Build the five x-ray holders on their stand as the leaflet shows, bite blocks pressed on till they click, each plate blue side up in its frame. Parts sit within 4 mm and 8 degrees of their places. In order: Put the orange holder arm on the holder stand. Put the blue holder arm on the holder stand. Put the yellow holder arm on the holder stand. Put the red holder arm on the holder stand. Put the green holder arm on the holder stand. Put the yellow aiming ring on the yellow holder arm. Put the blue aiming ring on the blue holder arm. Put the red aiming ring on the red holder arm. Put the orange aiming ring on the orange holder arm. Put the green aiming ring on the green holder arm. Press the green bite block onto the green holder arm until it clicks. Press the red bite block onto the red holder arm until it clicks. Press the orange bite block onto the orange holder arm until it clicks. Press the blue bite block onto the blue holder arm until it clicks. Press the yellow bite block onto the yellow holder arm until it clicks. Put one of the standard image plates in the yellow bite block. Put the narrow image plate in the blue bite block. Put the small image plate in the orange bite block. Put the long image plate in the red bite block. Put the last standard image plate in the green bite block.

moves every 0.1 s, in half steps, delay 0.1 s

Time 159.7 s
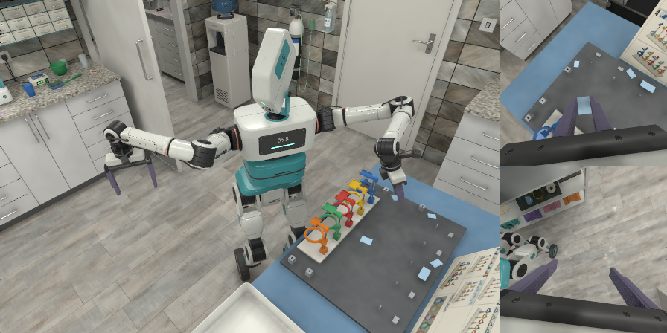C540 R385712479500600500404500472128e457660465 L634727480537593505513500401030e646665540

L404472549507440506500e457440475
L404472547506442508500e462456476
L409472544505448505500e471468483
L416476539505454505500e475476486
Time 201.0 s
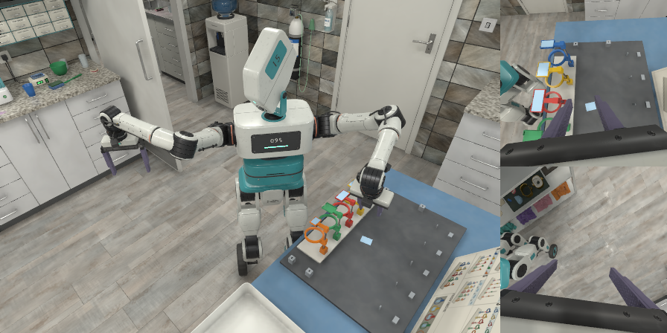C540 R372712506500600500400500491128e440660478 L607730456524591535583500444055e621659500

L509606488500488500500
L501600496498494500500
L500584500e515548487
L500556500e514538493
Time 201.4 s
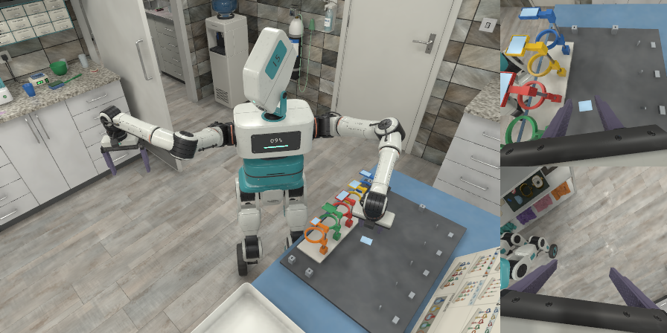C540 R372712506500600500400500491128e440660478 L608749454522590537586500449055e621666496

L500534500
L498516500
hold
hold
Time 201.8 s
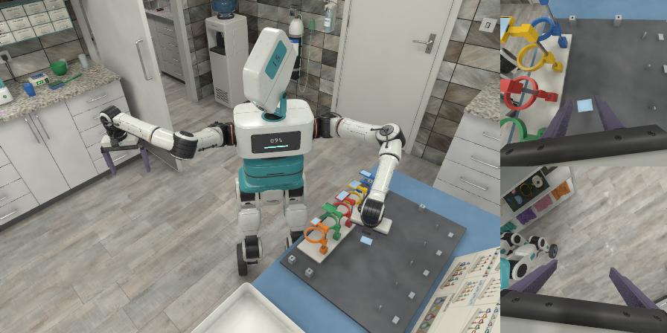C540 R372712506500600500400500491128e440660478 L608756454522591536586500449055e623672495

hold
L502508500
L502520500
L500528500
L500530498e503522495
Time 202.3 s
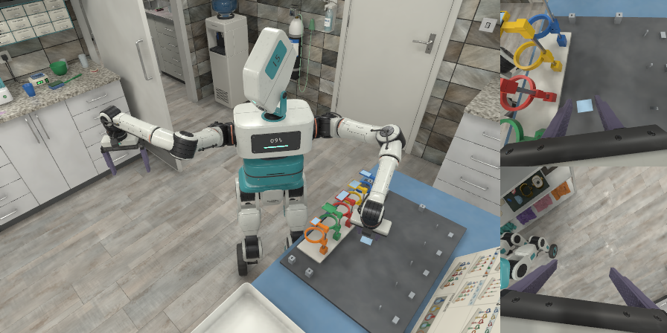C540 R372712506500600500400500491128e440660478 L608759455522591536586500449055e623673494

L500526498e507528496
L500518500
L500508500
hold
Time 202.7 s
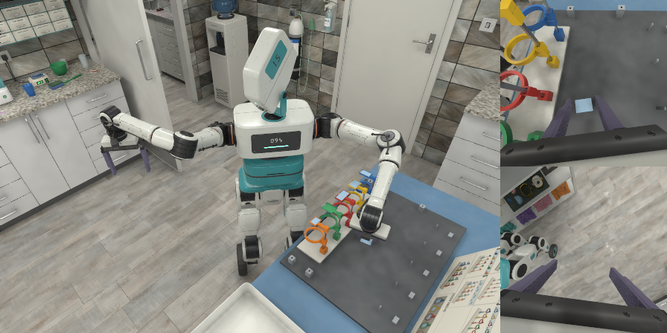C540 R372712506500600500400500491128e440660478 L608763454522591536586500449055e624677494

hold
L500500500500500500460
L500500500500500500460
L500500500500500500460
hold
L500500500500500500460
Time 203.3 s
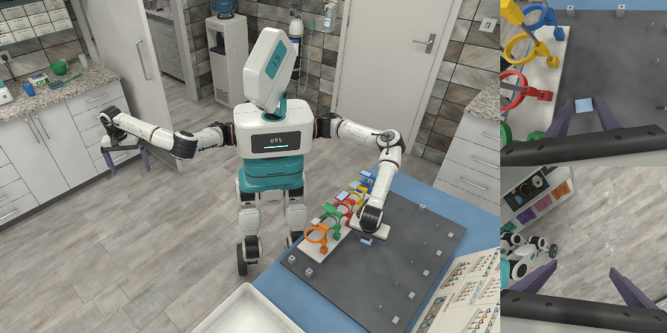C540 R372712506500600500400500491128e440660478 L608763454522591536586500449040e624677494

L500500500500500500490
L500492500500500500490
L500474500500500500490
L500446500
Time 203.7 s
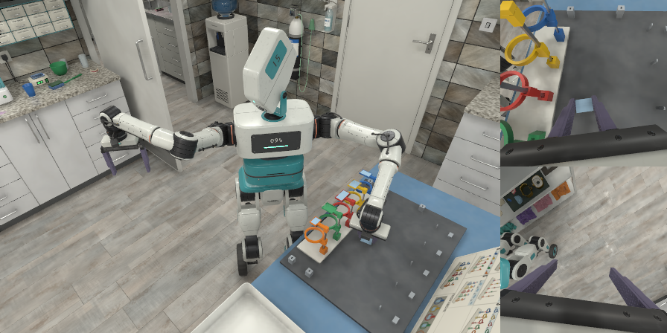C540 R372712506500600500400500491128e440660478 L608761454522591536586500449040e624676494

L500418500
L494400501500502502500
L483392504499508504500
L467398510501512506500
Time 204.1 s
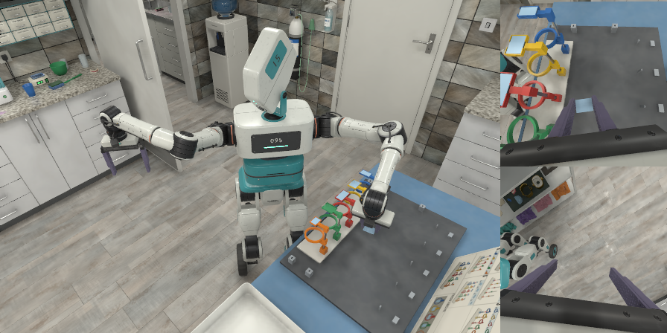C540 R372712506500600500400500491128e440660478 L607743454521591535585500448040e625670497

L445410515501514506500
L423426520499514506500e476458506
L409444525496514507500e474462504
L403458528498514508500e469470499
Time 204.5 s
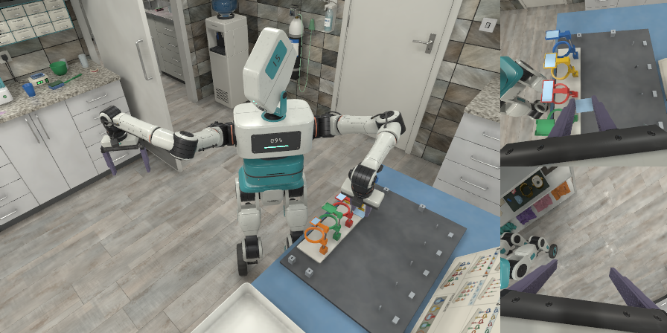C540 R371712506500600500400500491128e440660478 L591724459520593530578503437040e620659500

L403466526498512508500e465474493
L414480522499510506500
L436496517499508506500
L460514513
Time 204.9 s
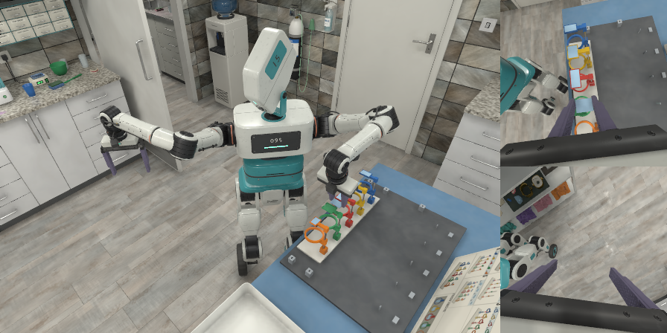C540 R371712506500600500400500491128e440660478 L572719464519594527572505431040e613654498

L482526506500502502500
L494524501
hold
hold
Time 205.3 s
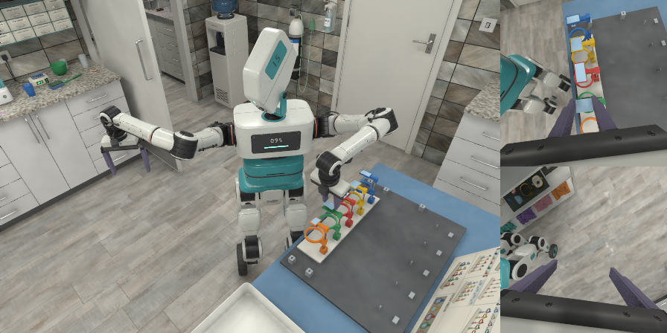C540 R372712506500600500400500491128e440660478 L570723465519595527571506430040e613656497

hold
L500506500
L500512502
L500512500
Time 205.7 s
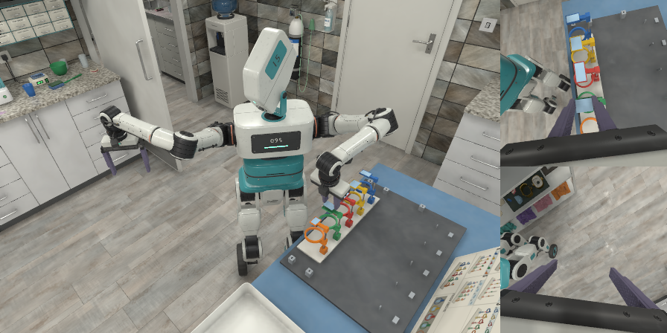C540 R372712506500600500400500491128e440660478 L570724465518595527571506430040e613656497

L500508500
L500504500500500502500
L501500502502500500500
L501500502508500492500
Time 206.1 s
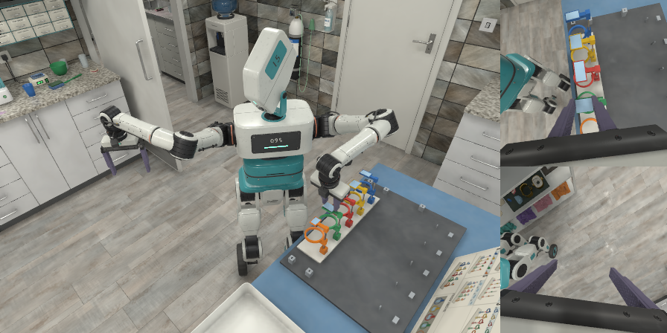C540 R372712506500600500400500491128e440660478 L570725465518595527571506430040e614657497

L500502500514500483500
L499502498512500486500
L501502496502500492500
L502502499493502494500
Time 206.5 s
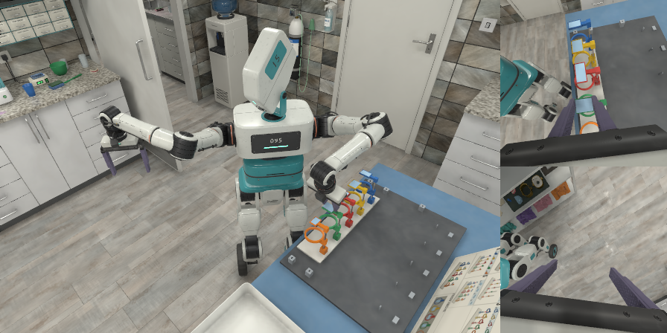C540 R371712506500600500400500491128e440660478 L570726465526590533572504431040e607658493

L500502500488502491500
L498502500492500492500
L500500500
hold
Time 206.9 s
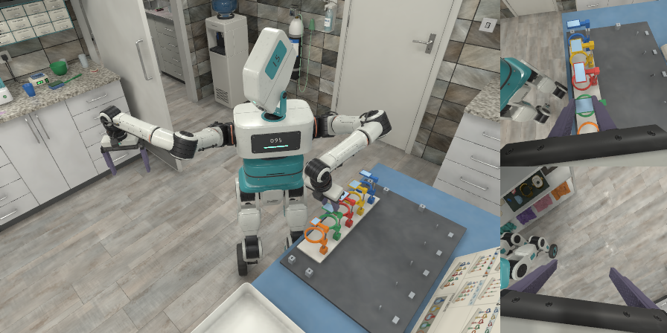C540 R371712506500600500400500491128e440660478 L570726465531591528572497430040e606656494

hold
hold
L500500500500500500510
L500500500500500500506
hold
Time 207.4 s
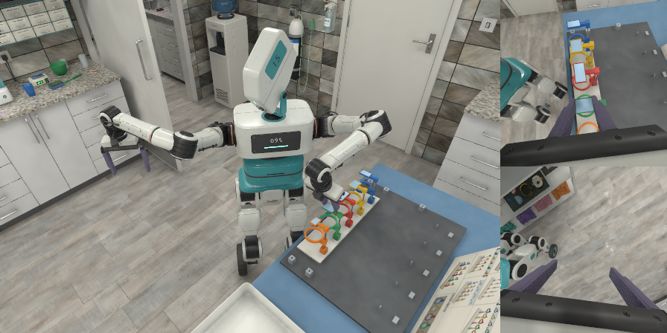C540 R372712506500600500400500491128e440660478 L570726465531591528572497430040e606656494

hold
hold
hold
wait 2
L502486500500500502500
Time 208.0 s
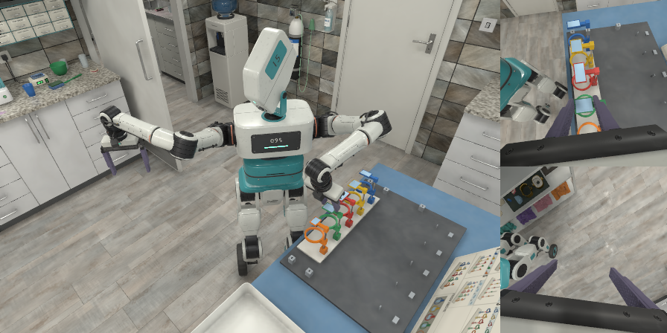C540 R372712506500600500400500491128e440660478 L570726465531591528572497430046e606656494

L506474499497500503500
L523468499495500505500
L543472500494500507500e540486530
L572482501491500510500
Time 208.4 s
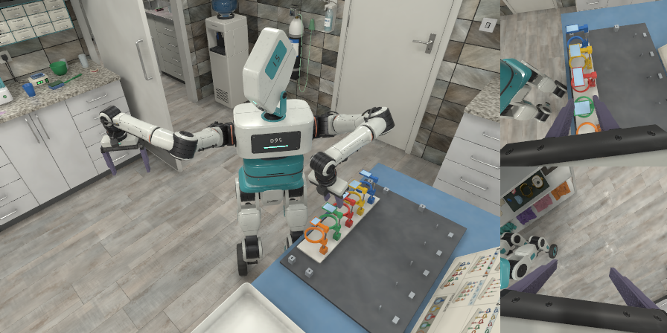C540 R371712506500600500400500491128e440660478 L575720465527593525572498430046e612653498

L594490502489500512500
L607492501487498513500
L609492500486498515500
L609492500486500515500e582530578
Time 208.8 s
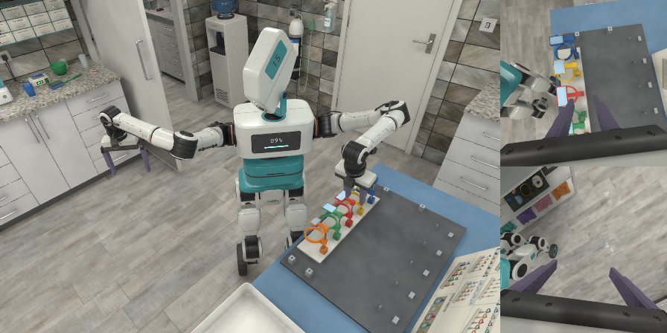C540 R372712506500600500400500491128e439660478 L597718465517597516573499431046e633658513

L609492500486500515500e570534577
L609490500486500515500e561540572
L607490501487500513500e548542563
L595492500489500512500e535536550
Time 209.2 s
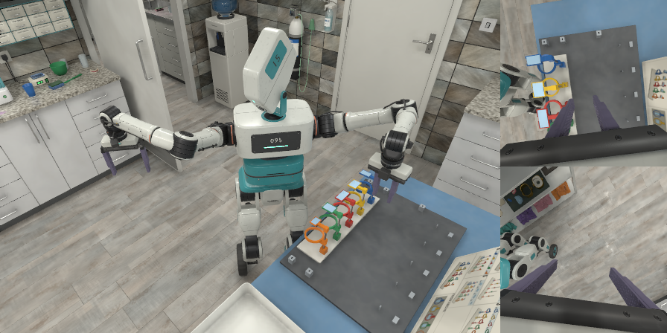C540 R372712506500600500400500491128e439660478 L619716465506600506573500431046e644664525

L580494501492500508500e524526539
L555494501495500503500
L533496500498500501500
L515498499
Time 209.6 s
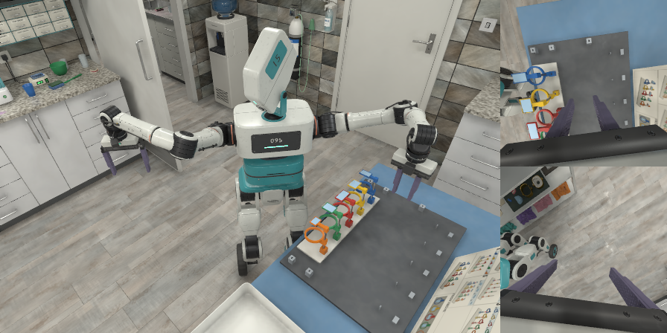C540 R372712506500600500400500491128e440660478 L634715465500600501573501431046e650670534

hold
L500500500
hold
hold
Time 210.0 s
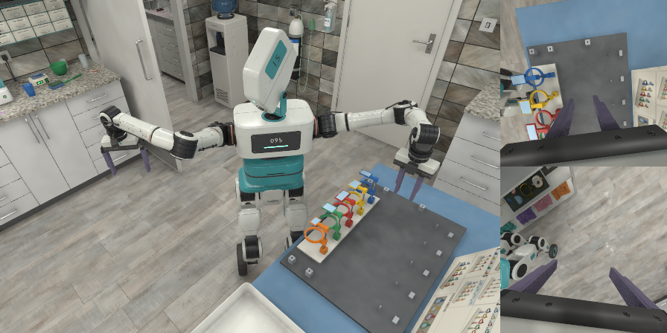C540 R372712506500600500400500491128e440660478 L635715465500600500573501431046e650671535

hold
hold
hold
hold
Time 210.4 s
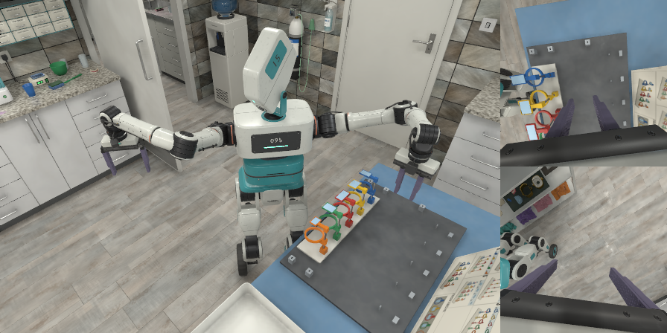C540 R372712506500600500400500491128e440660478 L635715465500600500573501431046e650671535

done
